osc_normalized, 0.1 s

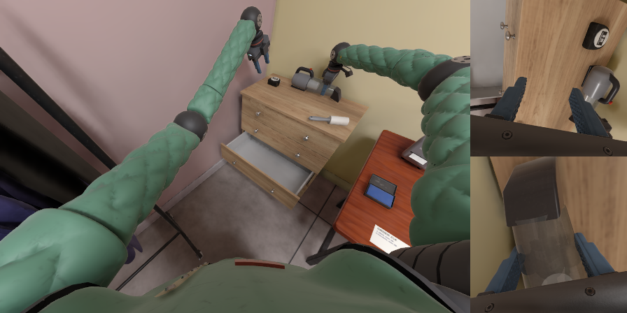R 990 -676 758, 11 -14 -98, -67 72 -17, 66. L 986 -264 915, 20 -41 -89, 58 -69 44, 58. Camera 141 -16 1243, 63 -7 -77, -12 -99 0

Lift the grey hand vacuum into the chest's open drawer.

[-0.037, 0.067, 0.000, 0.000, 0.000, 0.000, -0.10, 0.000, 0.000, 0.000, 0.000, 0.000, 0.000, -0.06]
